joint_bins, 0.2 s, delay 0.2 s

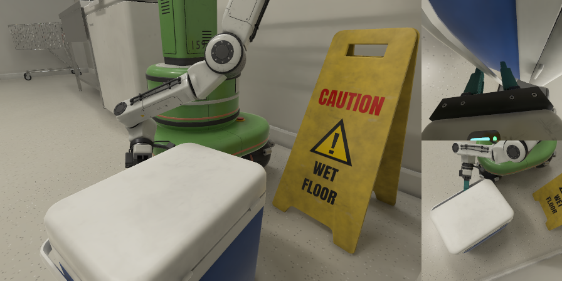R joints 87 20 57 55 34 -91 -40, 255 -403 217, 73 -38 -57, 58 -8 81, 38. Torso joints 92. Camera 789 -575 591, -73 56 -40, 62 79 -2

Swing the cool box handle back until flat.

88 109 143 178 146 117 155 103 128
